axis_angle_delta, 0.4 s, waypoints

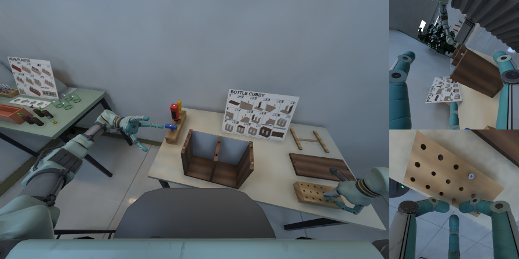R 250 -626 76, -1 0 -100, -17 -99 0, 19, tips 0 -18 133, 15 9 132, -15 9 132. L 478 195 282, -33 -94 0, -81 29 -50, 142, tips 0 82 146, 71 -41 146, -71 -41 147. Base. Head 0 49. Camera 103 -1 728, 66 0 -75, 0 -100 0

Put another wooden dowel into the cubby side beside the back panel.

right position: 0.1 0.0 -2.3; rotation: 0.14 -0.99 0.01 0.4; gripper: 1.9; thumb: 0.0 0.0 -0.1; index: 0.0 0.0 0.0; middle: 0.0 0.0 0.0
left position: 0.0 0.0 0.0; rotation: -0.99 0.14 -0.01 0.1; thumb: 0.0 0.0 0.0; index: 0.0 0.0 0.0; middle: 0.0 0.0 0.0
base: 0.0 0.0 0.0
